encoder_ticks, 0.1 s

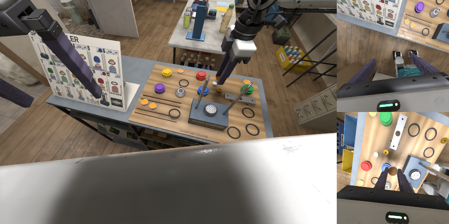R joints 118 48 -119 100 -74 80 -34, 471 -260 151, 1 0 -100, -98 18 -1, 33. L joints 150 49 -114 123 -47 92 -110, 301 197 307, 0 0 -100, 7 -100 0, 128. Torso joints 377. Base. Head -6 60. Camera 136 -7 489, 49 -5 -87, -10 -99 0
3388,2594,698,3189,1209,2955,1667,33,3752,2608,752,3445,1519,3091,793,128,377,0,0,2048,1982,2733

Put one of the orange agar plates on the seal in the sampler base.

3427,2621,717,3305,1225,2978,1757,29,3753,2608,752,3446,1518,3091,793,128,377,0,0,2048,1982,2733
